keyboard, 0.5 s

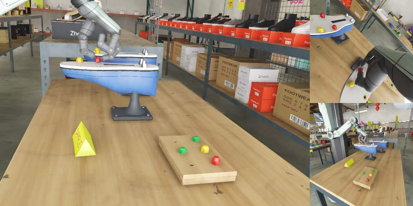R -161 133 847, -14 99 -6, 91 15 39, 8, tips 23 37 128, 23 76 132, 8 53 77, -14 51 69. Base. Camera 297, 2 29 96, 100 -6 0

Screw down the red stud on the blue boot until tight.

> d2 w2 q42 x1 thumb -1 0 0 index 0 0 -1 middle 0 -1 8 ring 0 -1 7
